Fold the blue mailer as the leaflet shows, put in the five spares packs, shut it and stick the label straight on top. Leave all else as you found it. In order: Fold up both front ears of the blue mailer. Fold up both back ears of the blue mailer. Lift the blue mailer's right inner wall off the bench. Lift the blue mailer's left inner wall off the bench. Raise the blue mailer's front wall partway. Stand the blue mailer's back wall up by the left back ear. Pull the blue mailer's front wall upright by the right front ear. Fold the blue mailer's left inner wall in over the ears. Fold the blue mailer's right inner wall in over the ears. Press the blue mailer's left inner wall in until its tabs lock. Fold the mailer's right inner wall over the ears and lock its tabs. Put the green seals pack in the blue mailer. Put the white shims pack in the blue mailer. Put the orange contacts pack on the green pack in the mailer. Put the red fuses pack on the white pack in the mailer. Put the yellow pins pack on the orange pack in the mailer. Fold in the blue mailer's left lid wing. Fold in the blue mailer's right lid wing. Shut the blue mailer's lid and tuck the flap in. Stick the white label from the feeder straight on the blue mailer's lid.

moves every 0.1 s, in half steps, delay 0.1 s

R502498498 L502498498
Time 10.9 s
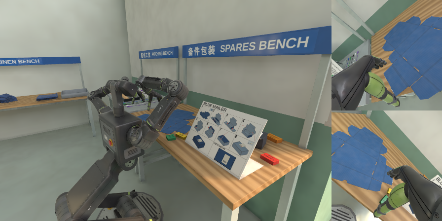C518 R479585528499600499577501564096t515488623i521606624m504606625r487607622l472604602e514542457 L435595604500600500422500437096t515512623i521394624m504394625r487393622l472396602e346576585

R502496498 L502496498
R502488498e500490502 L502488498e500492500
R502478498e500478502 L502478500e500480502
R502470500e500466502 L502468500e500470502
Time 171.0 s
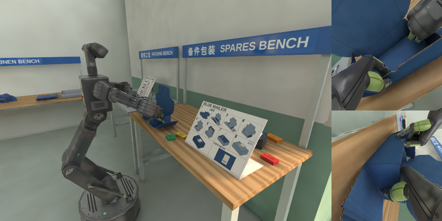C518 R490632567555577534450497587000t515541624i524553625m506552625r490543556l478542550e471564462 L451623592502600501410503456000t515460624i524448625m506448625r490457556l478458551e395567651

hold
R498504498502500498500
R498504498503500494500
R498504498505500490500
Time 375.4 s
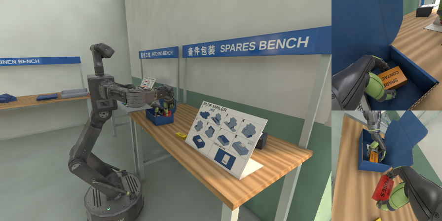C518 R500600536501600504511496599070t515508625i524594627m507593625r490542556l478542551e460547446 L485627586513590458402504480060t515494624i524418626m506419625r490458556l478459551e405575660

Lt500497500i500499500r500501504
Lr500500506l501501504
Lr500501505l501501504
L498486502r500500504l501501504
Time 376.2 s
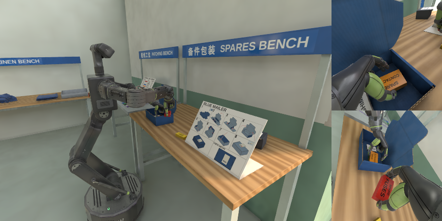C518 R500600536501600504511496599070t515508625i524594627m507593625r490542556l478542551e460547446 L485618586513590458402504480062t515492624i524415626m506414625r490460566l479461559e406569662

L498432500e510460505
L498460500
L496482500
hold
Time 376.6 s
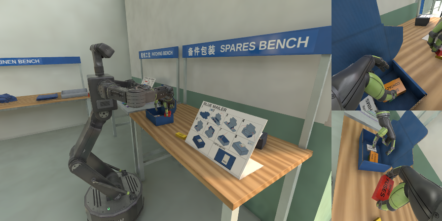C518 R500600536501600504511496599070t515508625i524594627m507593625r490542556l478542551e460547446 L486606586513590458402504480062t515492624i524415626m506414625r490460566l479461559e407563663

hold
L498498502
L482492521494498497500t500495500i500505500m500505500
L455482556486494497500
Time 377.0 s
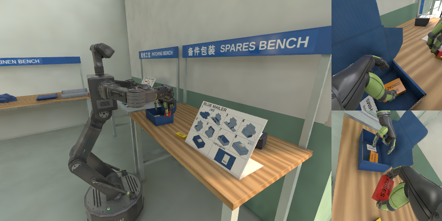C518 R500600536501600504511496599070t515508625i524594627m507593625r490542556l478542551e460547446 L484605588513589457402505480061t515491624i524416626m506415625r490460566l479461559e405563664

L435476585480490496500t500497500i500501500m500501500
L426474590478490496500t500492500i500503500m500503500r500500499l500499499e382490562
R491498513 L430476590476490494500t500497500i500502500m500502500r499500500l500499500e375484554
R485502531500504500500 L440482593474490494500t500493499i499505499m500505499r500500498l500499499e372482541
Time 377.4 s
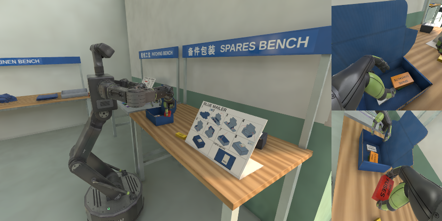C518 R499600537501600504511496599070t515508625i524594627m507593625r490542556l478542551e460547447 L471600606520581445404504472049t515484624i524420626m506420625r490460565l479461559e380562678

R477504558500506500500 L450488598471492491500t500503500i500499500m500499500r500500501l500500501e375480528
R469502586500508500500 L461492605467494489500m500499500
R466504591500510500500 L467498602469494491500
R469502578500508500500e540494554 L475496584475492492500
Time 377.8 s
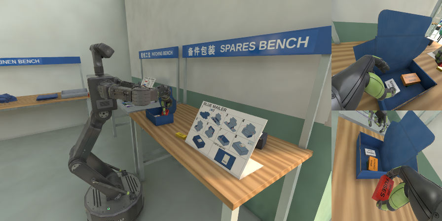C518 R494601551501600504516496599070t515508625i524594627m507593625r490542556l478542551e466547453 L463598624527567431406503466051t515486624i524420625m506420625r490460566l479461560e360559681

R475502562500506500500e534492547 L480494567479494492500e448502498
R475502556500506500500e530494549 L481496559478494494500e455526492
R473504562500508500500e533498555 L479498562478496494500
R472500568502508498500 L476496570477496492500
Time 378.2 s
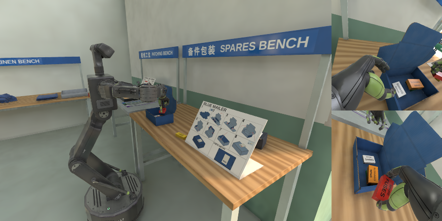C518 R488602567501600503522497598070t515508625i524594627m507593625r490542556l478542551e475545467 L459597641534552422408501460052t515487624i524419626m506420625r490460566l479461560e345560680

R472504574502508500500 L478496570477494490500
R469504586500508500500 L483494555481496490500
R464508593500510500500 L487494537486498495500
R466514591502510500500 L493496515492498497500
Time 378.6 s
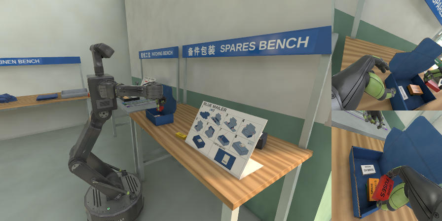C518 R482604585501600503528497596070t515508625i524594627m507593625r490542556l478542551e482547485 L455596654540538417410500457052t515487624i524419626m506420625r490460566l479461560e340564679

R469520586502508500500e518512596
R471522580500506500500
R471522578500506498500 L498496496
R474530568502506498500
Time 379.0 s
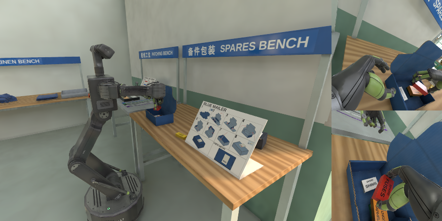C518 R475609604501600502533497594070t515508625i524594627m507593625r490542556l478542551e485550505 L455596654540537416410500457052t515487624i524419626m506420625r490460566l479461560e339564679

R481544553502504500500 L500498498
R490562527
R497570506
R500554496
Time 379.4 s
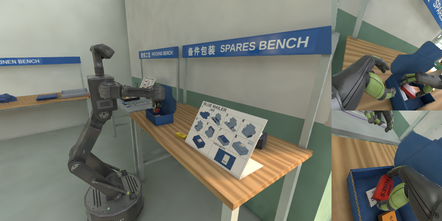C518 R473622612501600503534497594070t515508625i524594627m507593625r490542556l478542551e484559514 L455596655540537416410500457052t515487624i524419626m506420625r490460566l479461560e340565679

R500532496e496516502
R498522498
R498520498
R498512496500502500500
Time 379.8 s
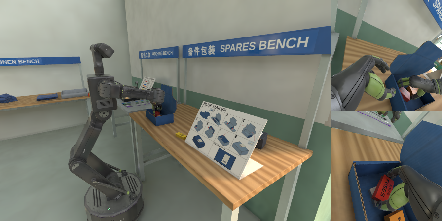C518 R473628611501600503534497594070t515508625i524594627m507593625r490542556l478542551e483561514 L455596654540537416410500457052t515487624i524419626m506420625r490460566l479461560e340564679

hold
hold
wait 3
R500496496 L499498494
hold
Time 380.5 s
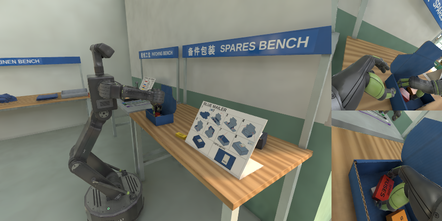C518 R473628611501600503535497594070t515508625i524594627m507593625r490542556l478542551e483563514 L455596654540537416410500457052t515487624i524419626m506420625r490460566l479461560e340564679

hold
Rt500515499m499488500r500501500
Rt500507500i500499500m500494500
Rt500499500i500501500m501500500r500499500
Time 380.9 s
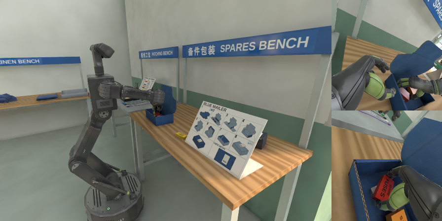C518 R473628611501600503535497594071t515508625i524594627m507593625r490543556l478542551e483563514 L455596654540537416410500457052t515487624i524419626m506420625r490460566l479461560e340564679

Rt500497500i500502500m500502500r500499500
Rt500496500m500504500
Rt500490500i500505499m500505500r500499502l500499502
Rm500504500r500499503l500499503
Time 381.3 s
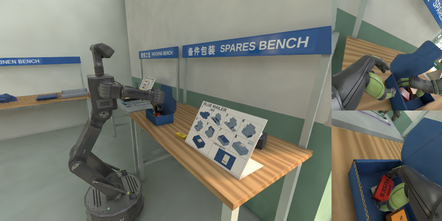C518 R473628611501600503535497594077t516504625i524597627m507596626r490542556l478542551e483563514 L455596654540537416410500457052t515487624i524419626m506420625r490460566l479461560e340564679

Ri500501499r500499507l501498506
Rr500499506l501499504
Rl500500503
Rr500500502l500500502
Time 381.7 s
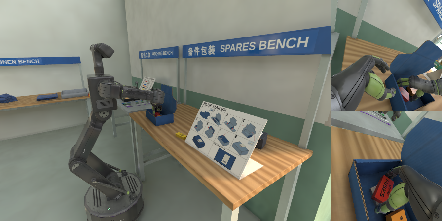C518 R473628611501600503535497594088t515496625i524598626m507599626r490540563l478540556e483563514 L455596654540537416410500457052t515487624i524419626m506420625r490460566l479461560e340564678

R500486498r500500502
R498464496r500500502
R498436496r500500502l501500501
R498414496e508444497
